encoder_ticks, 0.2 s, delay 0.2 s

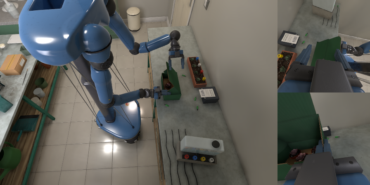R joints -31 -15 79 -124 -41 131, 486 -113 114, 100 -3 0, -3 -100 0, 6. L joints -8 20 101 47 -103 -61, 533 -13 292, 4 -73 -68, -100 -4 -2, 80. Torso joints 801. Base. Camera 250 -732 1161, -1 52 -85, 100 -5 -4
1694,1879,2951,641,1584,3542,6,1952,2270,3199,2584,879,1349,80,801,0,0,2048

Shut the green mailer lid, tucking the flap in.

1695,1880,2950,642,1584,3541,4,1948,2235,3161,2583,888,1280,80,801,0,0,2048
